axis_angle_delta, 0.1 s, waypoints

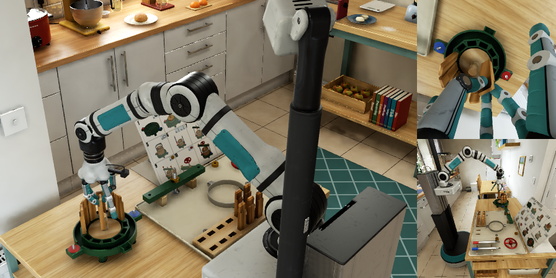R 689 132 214, -1 0 -100, 49 87 0, 6, tips 0 -11 146, 96 -31 142, 7 10 146, -6 9 147, -89 -29 145. Base. Camera -493 864 1251, 60 -61 -52, -72 -70 0

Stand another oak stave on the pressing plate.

position: 2.1 3.2 -0.9; rotation: 0.02 -0.01 1.00 21.0; gripper: 0.0; thumb: 0.0 1.2 -0.7; index: 0.0 0.0 0.0; middle: -0.6 -0.9 -0.6; ring: 0.7 -1.1 -0.7; little: 0.0 0.0 0.0
base: 0.0 0.0 0.0
